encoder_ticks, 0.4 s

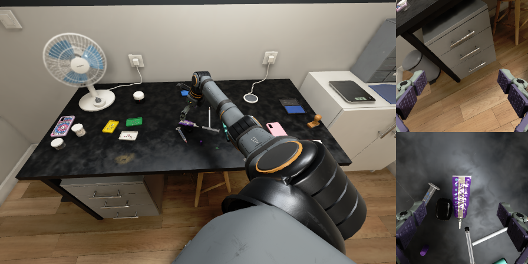R joints 35 39 54 42 -79 -35, 594 -526 834, 32 7 -95, 21 -98 0, 106. L joints -13 42 82 112 -54 61, 464 306 766, 53 -70 -48, -85 -39 -36, 106. Torso joints 702. Camera 107 -59 1435, 45 -50 -74, -74 -67 0
2441,2494,2657,2528,1154,1650,106,1896,2528,2978,3327,1433,2743,106,702

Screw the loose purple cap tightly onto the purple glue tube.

2441,2499,2669,2530,1144,1656,106,1887,2540,2997,3333,1442,2754,106,682
